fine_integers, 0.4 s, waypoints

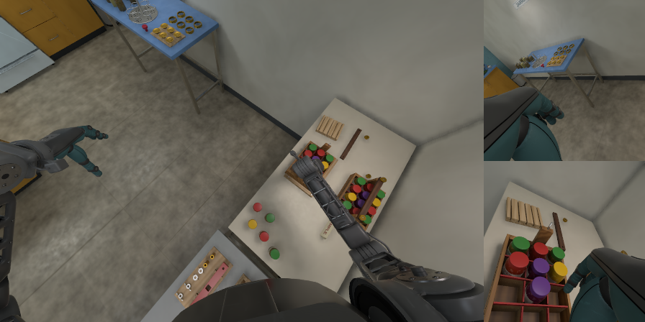R 391 -388 980, -1 -1 -100, 20 -98 0, 39, tips 16 10 124, 15 84 126, 6 44 74, -10 40 66. L 461 363 1350, 0 0 -100, -100 0 0, 96, tips 15 12 123, 21 -106 124, 4 -106 125, -13 -107 122. Base. Camera 213 -10 1782, 33 -6 -94, -18 -98 0
39148,-38837,97976,31204,3078,-212,3888,1551,969,12449,1517,8353,12592,642,4361,7385,-978,4014,6558,46055,36317,135025,22203,-22207,6,9600,1511,1201,12308,2107,-10567,12423,401,-10620,12530,-1250,-10691,12154,0,0,0

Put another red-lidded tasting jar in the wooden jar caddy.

32969,-25413,98384,30419,7732,-119,3897,1546,980,12451,1513,8347,12594,643,4375,7379,-976,4014,6568,46034,36316,135021,22208,-22211,1,9600,1511,1201,12308,2107,-10567,12423,401,-10620,12530,-1250,-10691,12154,0,1,0
